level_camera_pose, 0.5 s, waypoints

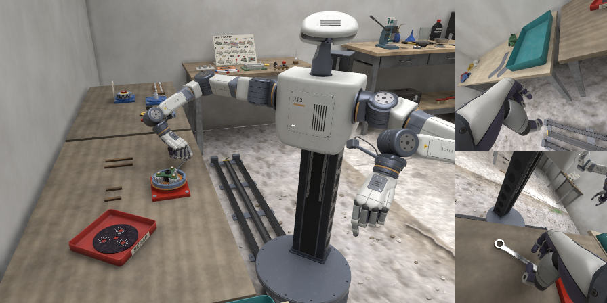R -210 681 1319, 1 100 0, 93 -1 -37, 13, tips 17 27 106, 18 67 107, 6 44 74, -10 40 66, -22 39 59. L 332 542 693, 0 100 0, 66 0 76, 32, tips 15 -14 124, 15 -79 126, 6 -43 74, -9 -40 66, -21 -39 60. Base. Camera 705, 0 44 90, 100 1 0
R448670580501600500593499463013t500500500i500500500m500500500r500500500l500500500 L583636423500600500566500576032t500500500i500500500m500500500r500500500l500500500 B500500500

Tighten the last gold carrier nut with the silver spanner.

R448672580501600500593499463013l501500499 Lt500501500
